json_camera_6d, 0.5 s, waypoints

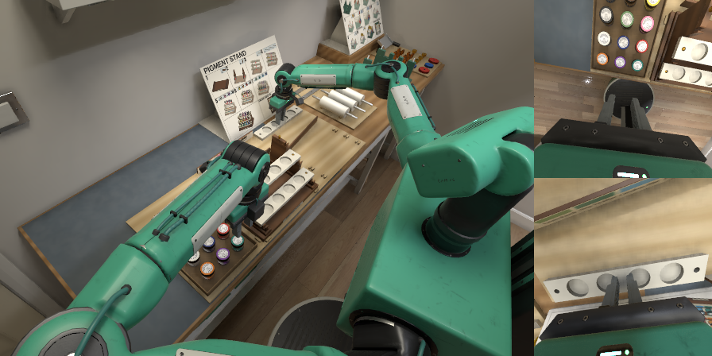R 54 -246 1318, -8 67 74, -64 54 -55, 15. L -57 113 723, -8 67 74, 64 -53 55, 30. Camera 832, 8 -67 -74
{"right": {"position": [0.054, -0.246, 1.318], "rotation": [0.767, 0.517, -0.380, -0.637, 0.538, -0.553], "gripper": 0.015}, "left": {"position": [-0.057, 0.113, 0.723], "rotation": [-0.765, -0.517, 0.385, 0.639, -0.533, 0.554], "gripper": 0.030}}

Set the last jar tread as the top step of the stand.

{"right": {"position": [0.052, -0.276, 1.246], "rotation": [0.767, 0.517, -0.381, -0.636, 0.537, -0.554], "gripper": 0.000}, "left": {"position": [-0.057, 0.113, 0.723], "rotation": [-0.765, -0.518, 0.384, 0.639, -0.533, 0.554], "gripper": 0.030}}
